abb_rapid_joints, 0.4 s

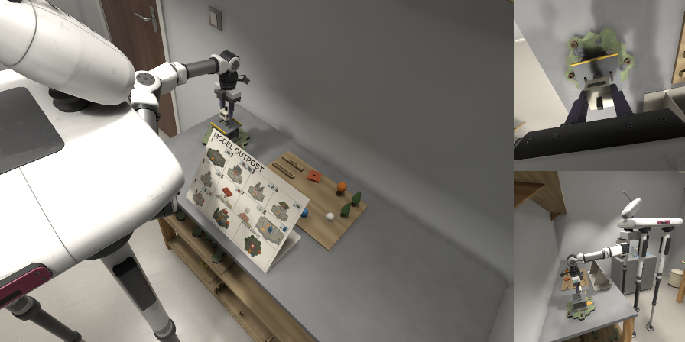R joints -68 103 103 69 73 87 -2, 747 355 159, -7 -1 -100, 6 -100 1, 39. Torso joints 683. Base. Camera 105 -461 931, 49 46 -74, 74 -67 7
MoveAbsJ [-67.8,102.7,102.6,68.7,73.0,87.1,-1.8], vmax, fine, tool0;
g_MoveTo 39.3;
Set_torso [683.3];
Set_base [0.0,0.0,0.0];

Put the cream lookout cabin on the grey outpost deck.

MoveAbsJ [-67.9,102.3,102.9,69.1,73.4,86.5,-2.2], vmax, fine, tool0;
g_MoveTo 35.0;
Set_base [0.1,0.0,0.0];
